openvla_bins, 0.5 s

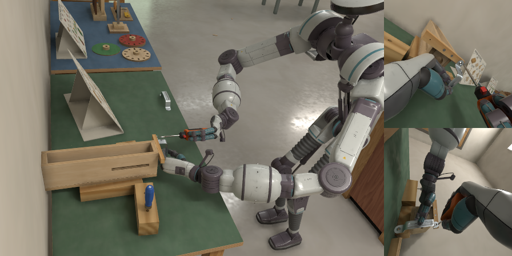R -6 32 1497, -94 18 -27, 30 15 -94, 36, tips 20 29 153, 29 84 155, 5 86 154. L -106 104 1501, -33 -38 86, 94 -10 32, 1, tips 21 -45 152, 29 -67 154, 6 -67 155. Base. Camera 1888, 13 -79 -60

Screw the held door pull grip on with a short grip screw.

154 108 140 128 128 127 44 128 128 128 128 128 128 128 128 128 129 128 128 128 128 128 0 128 128 128 128 128 128 128 128 128 128 128 128
